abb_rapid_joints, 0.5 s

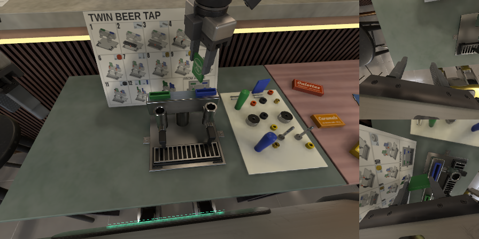R joints 116 31 -105 101 -73 81 -45, 443 -96 205, 10 3 -99, -92 -38 -10, 49. L joints 94 72 -72 128 -75 106 -142, 321 274 211, 0 0 -100, -35 -94 0, 59. Torso joints 333. Base. Head -6 55. Camera 112 -8 429, 57 -6 -82, -10 -99 0
T_ROB_R: MoveAbsJ [116.2,30.8,-105.5,101.3,-72.9,80.7,-45.1], vmax, fine, tool0;
T_ROB_R: g_MoveTo 49.1;
T_ROB_L: MoveAbsJ [94.1,71.6,-72.2,127.8,-75.1,106.1,-141.7], vmax, fine, tool0;
T_ROB_L: g_MoveTo 59.5;
Set_torso [332.6];
Set_base [0.0,0.0,0.0];
Set_head [-6.0,55.1];

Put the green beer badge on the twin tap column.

T_ROB_R: MoveAbsJ [116.4,20.0,-96.6,101.1,-72.6,84.0,-80.4], vmax, fine, tool0;
T_ROB_R: g_MoveTo 45.8;
T_ROB_L: MoveAbsJ [94.2,71.5,-72.2,127.8,-75.1,106.2,-141.6], vmax, fine, tool0;
Set_torso [331.7];
Set_base [-0.1,0.0,0.0];
Set_head [-6.2,55.0];
